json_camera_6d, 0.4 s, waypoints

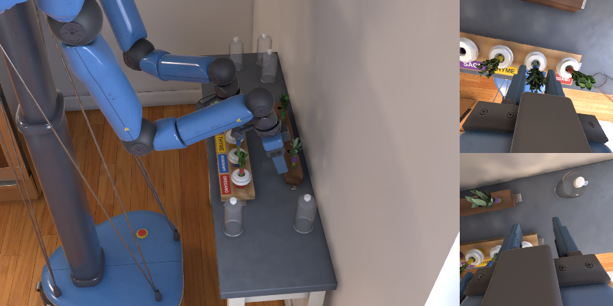R 138 20 1561, 29 66 70, 9 70 -70, 54. L 26 -67 1678, 20 68 70, 9 70 -71, 34. Base. Camera 2147, 0 -71 -71
{"right": {"position": [0.138, 0.020, 1.561], "rotation": [0.952, -0.271, -0.143, 0.095, 0.704, -0.704], "gripper": 0.054}, "left": {"position": [0.026, -0.067, 1.678], "rotation": [0.975, -0.208, -0.083, 0.090, 0.703, -0.706], "gripper": 0.034}, "base": [0.000, 0.000, 0.000]}

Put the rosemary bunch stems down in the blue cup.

{"right": {"position": [0.138, 0.020, 1.561], "rotation": [0.953, -0.269, -0.141, 0.094, 0.704, -0.704], "gripper": 0.054}, "left": {"position": [0.026, -0.048, 1.696], "rotation": [0.974, -0.209, -0.084, 0.090, 0.701, -0.707], "gripper": 0.044}, "base": [0.000, -0.001, 0.000]}
